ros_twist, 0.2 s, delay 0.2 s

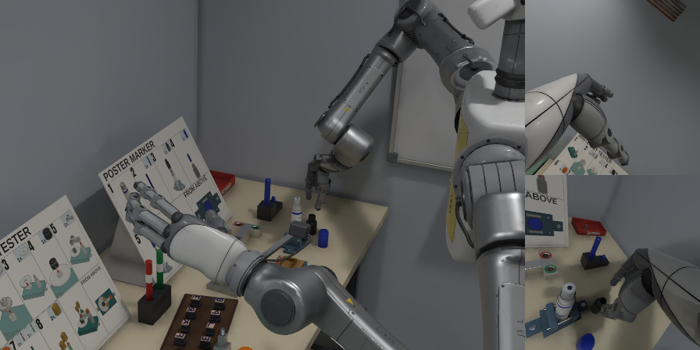R 455 -522 98, 14 3 -99, 52 -85 5, 24, tips 14 23 134, 16 79 136, 6 47 79, -11 44 71. L 529 414 513, 56 -83 3, -76 -53 -38, 104, tips 9 10 133, 25 -112 135, 7 -113 135, -11 -113 131. Base. Camera 189 1508 1069, 18 -90 -41, -98 -21 4

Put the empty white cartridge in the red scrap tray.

right_twist: {linear: {x: -0.017, y: 0.051, z: 0.079}, angular: {x: 0.16, y: -0.45, z: -0.48}}
right_gripper: {position: 0.024}
right_thumb: {thumb_x: 0.000, thumb_y: 0.000, thumb_z: 0.000}
right_index: {index_x: 0.000, index_y: 0.000, index_z: 0.000}
right_middle: {middle_x: 0.000, middle_y: 0.000, middle_z: 0.000}
right_ring: {ring_x: 0.000, ring_y: 0.000, ring_z: 0.000}
left_twist: {linear: {x: 0.000, y: 0.000, z: 0.000}, angular: {x: 0.00, y: 0.00, z: 0.00}}
left_gripper: {position: 0.104}
left_thumb: {thumb_x: 0.000, thumb_y: 0.000, thumb_z: 0.000}
left_index: {index_x: 0.000, index_y: 0.000, index_z: 0.000}
left_middle: {middle_x: 0.000, middle_y: 0.000, middle_z: 0.000}
left_ring: {ring_x: 0.000, ring_y: 0.000, ring_z: 0.000}
cmd_vel: {linear: {x: 0.000, y: 0.000}, angular: {z: 0.00}}
